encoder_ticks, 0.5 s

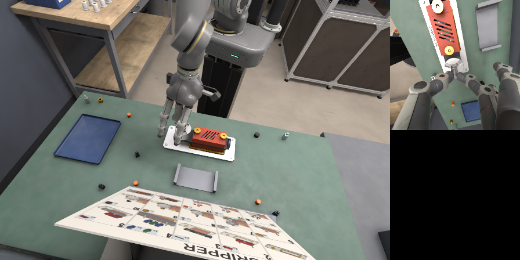R joints 25 22 34 135 -36 31 23, 446 38 144, 5 0 -100, 100 2 5, 3, tips 0 -14 175, 30 95 177, 0 13 177, -30 95 177. Torso joints 863. Base. Camera 817 231 641, -56 -22 -80, -47 88 9
2338,2297,2436,3579,1634,2402,2310,3,0,-14,175,30,95,177,0,13,177,-30,95,177,863,0,0,2048

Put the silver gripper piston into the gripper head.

2323,2302,2423,3586,1621,2382,2330,0,0,-2,170,30,94,177,0,-5,169,-30,94,177,863,0,0,2048
